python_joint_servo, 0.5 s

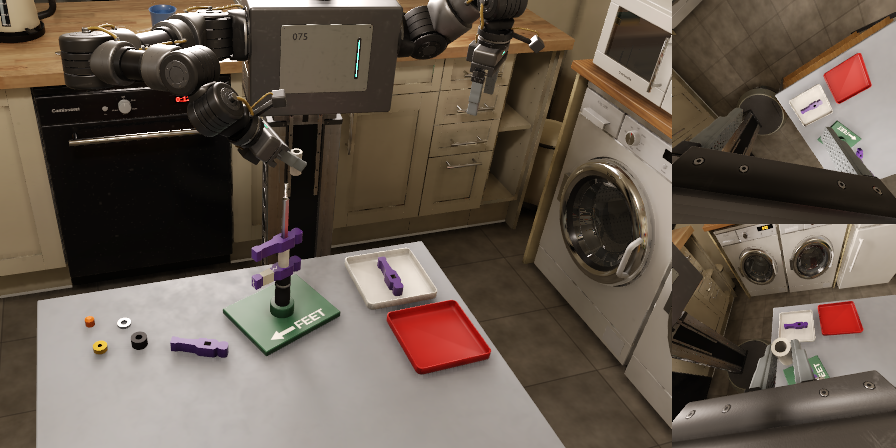R joints 103 44 -89 100 -56 44 -118, 503 -134 360, -21 73 -65, 96 27 0, 21. L joints 153 37 -124 122 -72 45 -141, 401 278 428, 0 0 -100, 78 -63 0, 110. Torso joints 718. Camera 1638 -355 1050, -78 22 -58, 22 97 7
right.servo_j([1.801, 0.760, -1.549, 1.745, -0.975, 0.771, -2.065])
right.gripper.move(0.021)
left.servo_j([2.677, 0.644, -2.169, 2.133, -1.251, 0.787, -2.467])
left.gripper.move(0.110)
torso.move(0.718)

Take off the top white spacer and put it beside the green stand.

right.servo_j([1.538, 0.865, -1.485, 2.227, -0.766, 0.127, -1.654])
right.gripper.move(0.000)
left.servo_j([2.678, 0.641, -2.169, 2.130, -1.253, 0.789, -2.469])
torso.move(0.717)
